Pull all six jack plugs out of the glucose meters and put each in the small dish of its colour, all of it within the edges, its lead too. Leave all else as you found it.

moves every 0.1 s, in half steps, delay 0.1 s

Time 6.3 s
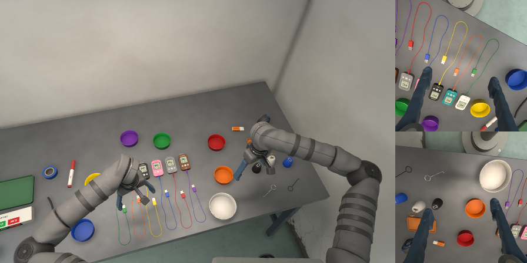C555 R566762384500600500414500448124e643701350 L452771354500600500414500449124e398715291

hold
E510502
E535507
E565513
E585516
E583516
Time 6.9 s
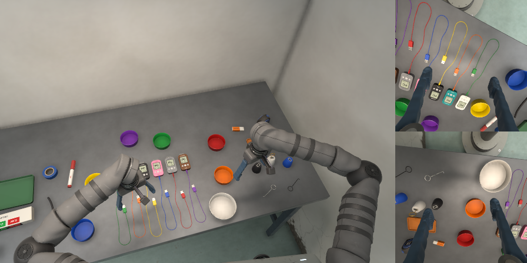C555 R566762384500600500414500448124e643701350 L452771354500600500414500449124e398715291

E558511
hold
hold
hold
hold
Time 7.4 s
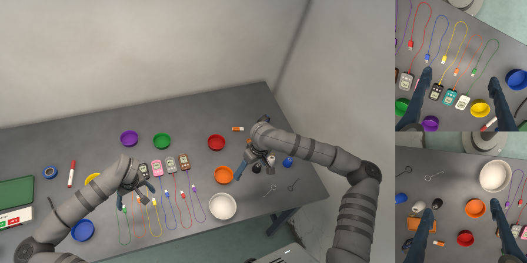C555 R566762384500600500414500448124e643701350 L452771354500600500414500449124e398715291

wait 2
R519500495500478500500 L497506507500478500460
R543500490500454500500 L492514514500456500460
R570500484500426500500 L487524525500428500460
R588500481500408500500 L485528530500410500500
R596500480500398500500 L483532534500398500500
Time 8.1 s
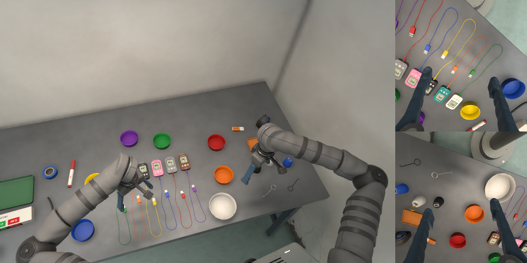C555 R574762382500600500433500426124e648704348 L451773357500600500432500427120e398716292

R601500478500394500500 L483532534502394501460
R601500478499392497500 L481534535502392501460
R601500478499392497500e567538440 L481534535502392501460
R601502478499392497500 L481534535500392500460
R603502479498392499500 L482534536500394500460
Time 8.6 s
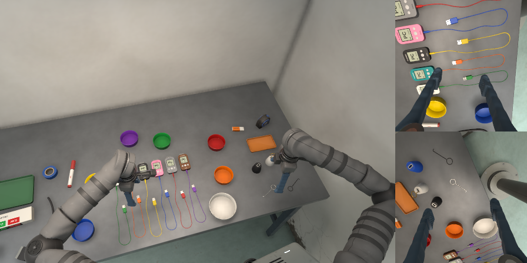C555 R597762377500600500513500401124e667713333 L447781365500600500512500401070e401724295

R603500479500390500500 L483534534500394500460e515540515
R603500479500390500500 L481534535501394503471e518542514
R601500478501390498500 L483534534501392503500
R599500477501394498500 L481534535502392501500
R582500481501412498500 L483534534500392500500
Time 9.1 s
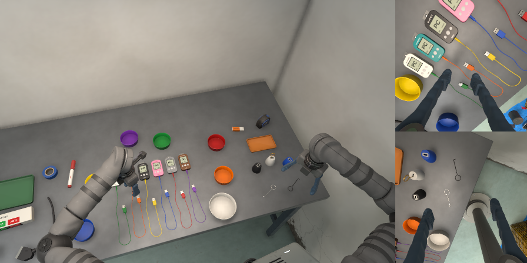C555 R617762373499600500576501435124e677717321 L443787372500600500574500433040e404730298

R563500486499434497500 L481534535500394500500e517524516
R536500492499460497500 L482534536499394502500e514512517
L481532533501396503500e513510516
L486526529502412501500e512508514
R502500501500500500500 L489520521502434501500e507502509
